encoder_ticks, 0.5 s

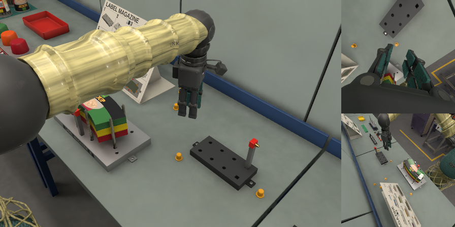R joints 141 47 34 94 -57 -76 -102, 757 -402 233, -1 1 -100, -78 -63 0, 36. Torso joints 605. Base. Camera 341 -927 784, 42 63 -65, 83 -55 1
3654,2582,2436,3123,1395,1180,883,36,605,0,0,2048

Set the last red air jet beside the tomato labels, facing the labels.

3576,2532,2415,2904,1441,1160,944,36,605,0,0,2048
